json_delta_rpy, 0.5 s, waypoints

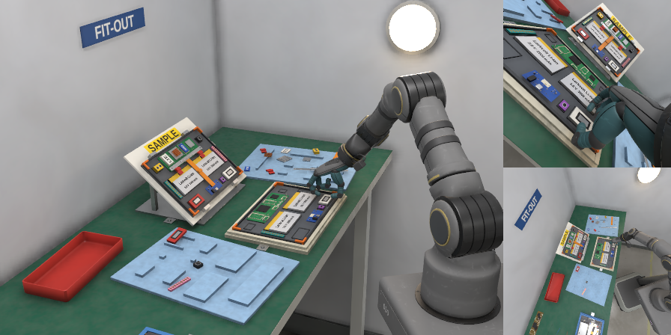R 173 -503 26, 4 6 -100, 85 -53 0, 15, tips 14 19 91, 14 58 92, 6 37 54. Base. Camera 559 901 764, -13 -90 -41, -99 15 -3

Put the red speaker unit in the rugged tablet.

{"arm": {"position": {"x": 127.1, "y": 84.9, "z": 14.2}, "rotation": {"roll": -4.4, "pitch": 2.6, "yaw": -4.3}, "grip": 0.20, "thumb": {"thumb_x": -0.1, "thumb_y": -0.5, "thumb_z": 0.0}, "index": {"index_x": -0.5, "index_y": 1.8, "index_z": 0.0}, "middle": {"middle_x": 0.0, "middle_y": -0.8, "middle_z": 7.7}}, "base": {"forward": 0.0, "left": 0.1, "turn_left": 0.0}}
